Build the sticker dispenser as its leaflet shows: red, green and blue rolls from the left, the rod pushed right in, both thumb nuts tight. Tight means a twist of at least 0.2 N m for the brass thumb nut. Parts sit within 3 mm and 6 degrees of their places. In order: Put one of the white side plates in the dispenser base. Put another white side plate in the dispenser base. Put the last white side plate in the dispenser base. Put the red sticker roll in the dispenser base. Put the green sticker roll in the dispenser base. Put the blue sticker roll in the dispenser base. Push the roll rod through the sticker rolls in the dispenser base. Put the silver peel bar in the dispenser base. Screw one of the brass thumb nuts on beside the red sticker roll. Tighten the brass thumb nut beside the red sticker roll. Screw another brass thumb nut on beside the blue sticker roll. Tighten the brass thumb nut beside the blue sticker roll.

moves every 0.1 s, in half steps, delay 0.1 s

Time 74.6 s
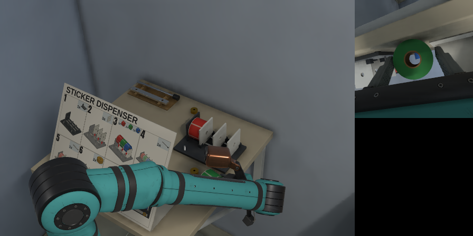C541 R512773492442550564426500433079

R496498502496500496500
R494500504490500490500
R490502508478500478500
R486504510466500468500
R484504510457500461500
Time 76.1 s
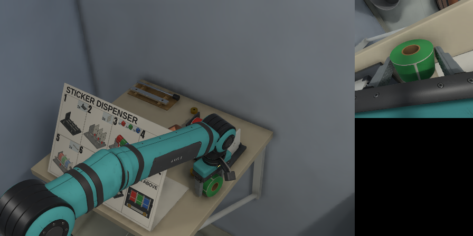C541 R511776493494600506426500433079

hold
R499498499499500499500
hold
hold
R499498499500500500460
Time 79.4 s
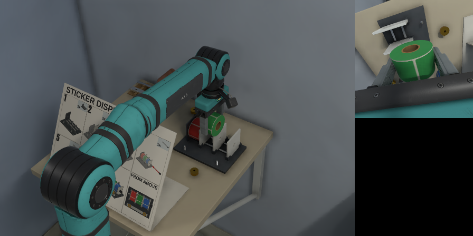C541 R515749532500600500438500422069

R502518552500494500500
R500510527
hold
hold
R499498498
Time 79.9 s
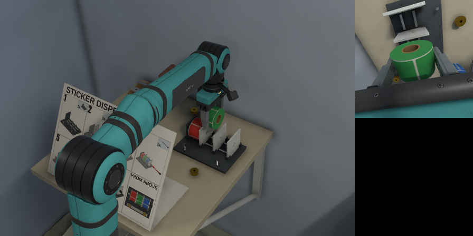C541 R516752541500600500441499419069

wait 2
R499506498
R500516497
R500532497
R499542498
R499554498
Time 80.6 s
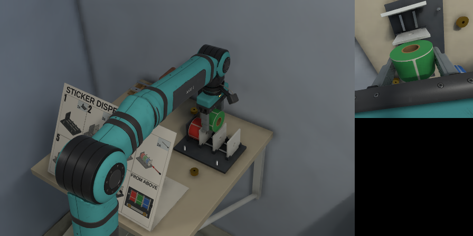C541 R516756541500600499441499419069

R499564498
R499566498
R499560498
R499546498
R499532498
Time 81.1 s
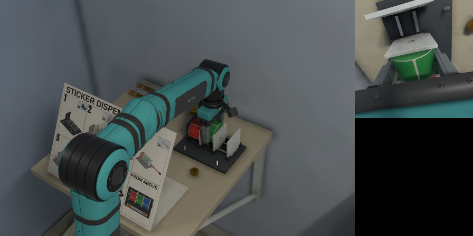C541 R516769541500600499441499419069

R499518498
hold
hold
hold
R499498498500500500510
hold
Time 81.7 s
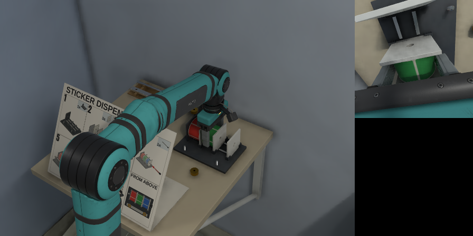C541 R516772541500600500441499419069

hold
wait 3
R499488498
R499474498
R499448498
R499424498502502499500
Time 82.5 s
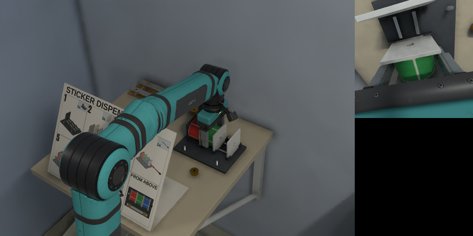C541 R516771541500600500441499419079

R499406498502510499500
R496400498499522498500
R474412499495542496500
R446432503488558494517
R405458504479568489500
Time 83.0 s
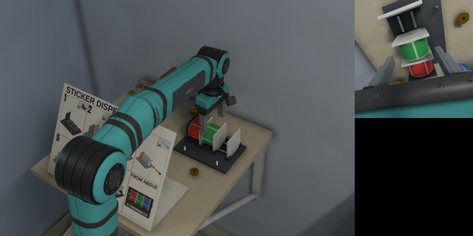C541 R516754541500600499433500426079

R376480507472572487500
R354498507467570484500
R347512508466570483500
R349532506464564486500
R358552503463560490500
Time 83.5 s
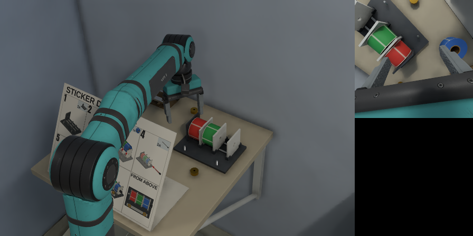C541 R495749542504598482407497463096

R380564502465548493500
R405568500468536497500
R434554499478524500500
R457538498485516501500
R478518498
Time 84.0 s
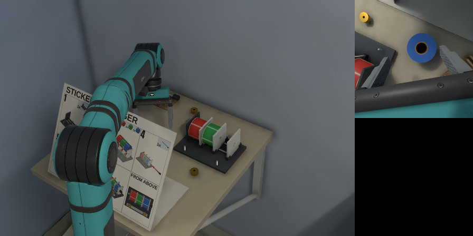C541 R468762543500590456400500501096

R490508499
hold
hold
R501498497
hold
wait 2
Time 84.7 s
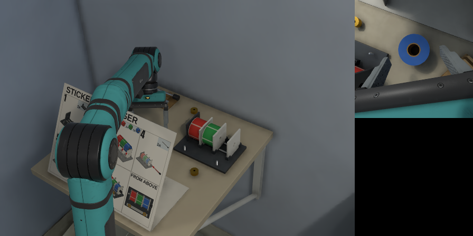C541 R465764543498588453400500505096

R502498496
hold
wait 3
R499506496
R499518491
R500534481
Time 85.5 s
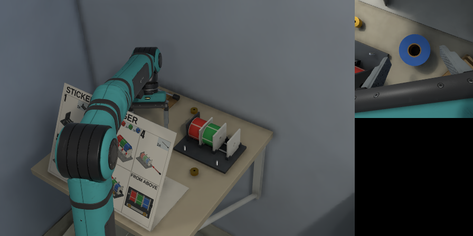C541 R465764543498588453400500505096

R500546474
R500544474
R499536479
R498520487
hold
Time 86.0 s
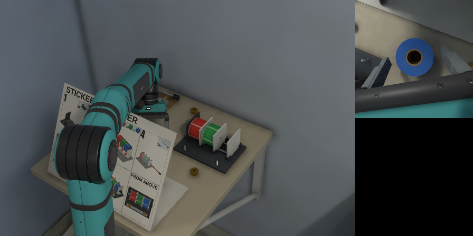C541 R465773539498588453400500505096

hold
hold
R501498497501500502460
R501498497500500500460
R501498497500500500460
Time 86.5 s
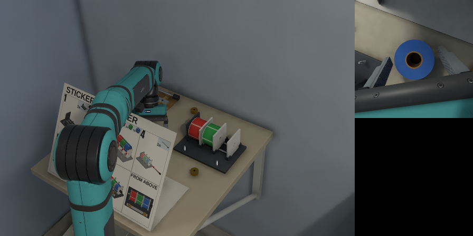C541 R465774539498588453400500505079

R501498497500500500460
R499498498500500500490
R499498498500500500490
R499498498500500500490
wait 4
R502486499
R503472498
R514448496506500501500
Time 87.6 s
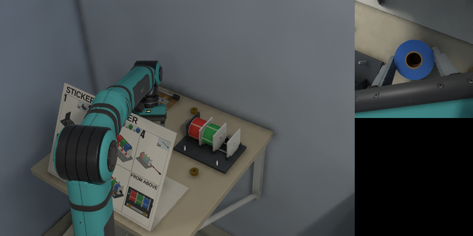C541 R465773539498588453400500505069

R528428491514500500500
R552404485525500498500
R573390478534498498500
R592378475540498497500
R599372474544498498500
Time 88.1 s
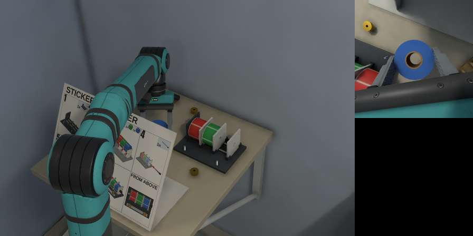C541 R474757536498594466400499504069

R602368473545498498500
R601366472546498498500
R602366472547498497500
R598374469548496497500
R588424455552490501500
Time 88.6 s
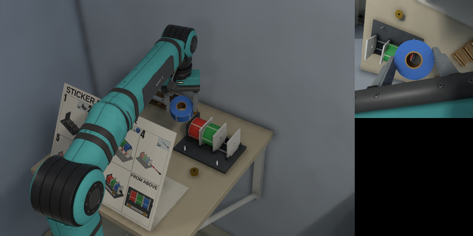C541 R494730531498600498400498503069

R572484436556482504500
R551552421557476508500
R534594414555472510500
R522620410554470511500
R519628409552468510500
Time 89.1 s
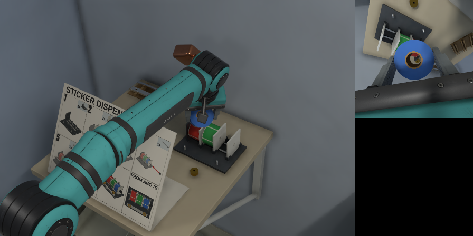C541 R507733518490593536401495486069

R516628408553468511500
R515626408551468511500
R514620412547470511500
R513612417545472511500
R509594436542478511500
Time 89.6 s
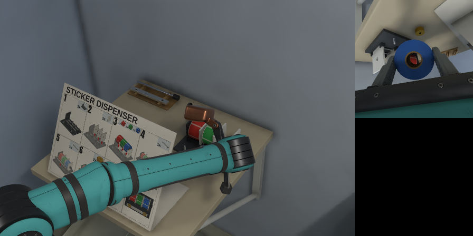C541 R511759499472572564407497463069

R505574454538484511500
R501552476530490512500
R498534488525496511500
R497518497515498508500
hold
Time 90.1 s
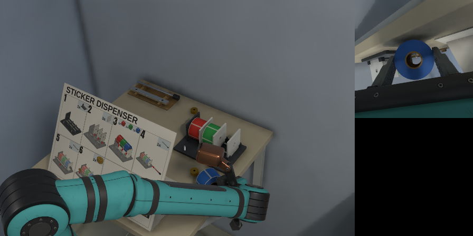C541 R512773492461552576411500454069

hold
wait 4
R496498501
hold
hold
hold
